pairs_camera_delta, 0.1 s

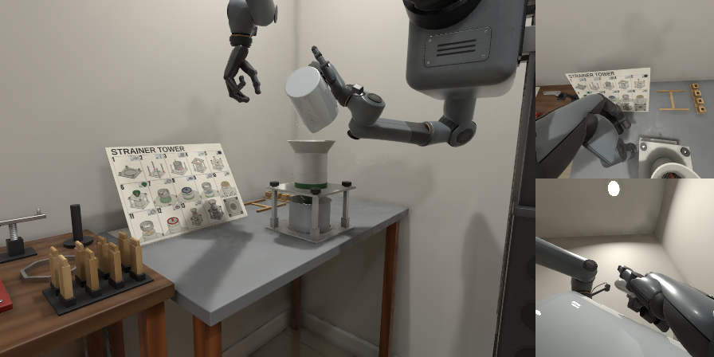R 98 -305 915, -99 -2 15, 6 -95 31, 0, tips 68 95 78, 25 44 62, 6 43 53, -14 42 48. L -52 -258 942, 54 81 22, 83 -48 -28, 26, tips 17 -25 123, 25 -67 125, 6 -68 124, -13 -40 66. Base. Camera 312, 0 -99 -15

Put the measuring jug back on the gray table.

R: position x=+0 y=+0 z=+0 rotation rx=-0.1 ry=+0.0 rz=-0.1 thumb thumb_x=-2 thumb_y=+0 thumb_z=+1 index index_x=+0 index_y=+1 index_z=-4 middle middle_x=+0 middle_y=+4 middle_z=-1 ring ring_x=+0 ring_y=+2 ring_z=-1 | L: position x=+0 y=+0 z=+0 grip=+1 thumb thumb_x=+0 thumb_y=+0 thumb_z=+0 index index_x=+0 index_y=-1 index_z=+0 middle middle_x=+0 middle_y=+0 middle_z=+0 ring ring_x=+0 ring_y=+0 ring_z=+0 | base forward=+0 left=+0 turn_left=+0.0
